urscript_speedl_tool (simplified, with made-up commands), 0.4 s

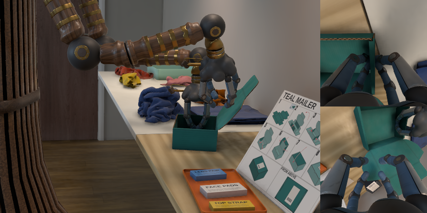R 223 321 1705, 19 90 39, 84 -36 41, 49, tips 0 -34 179, 35 0 179, 0 34 179, -35 0 179. L 165 488 1980, 0 100 -3, -62 3 78, 9, tips 0 15 177, 14 -2 176, 3 -14 177, -12 3 176. Base. Camera 1323, 1 20 98, 100 -3 0

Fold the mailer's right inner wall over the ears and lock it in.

right: speedl(in_tool([-0.087, 0.129, 0.026, -0.25, 0.37, 0.39]), a=5)
right: rq_move(190)
right: set_thumb([0.000, 0.000, 0.000])
right: set_index([0.000, 0.000, 0.000])
right: set_middle([0.000, 0.000, 0.000])
right: set_ring([0.000, 0.000, 0.000])
left: speedl(in_tool([0.000, 0.000, 0.000, 0.00, 0.00, 0.00]), a=5)
left: rq_move(255)
left: set_thumb([0.000, 0.000, 0.000])
left: set_index([0.000, 0.003, 0.000])
left: set_middle([0.000, 0.000, 0.000])
left: set_ring([0.000, -0.002, 0.000])
set_base([0.000, 0.000, 0.000])
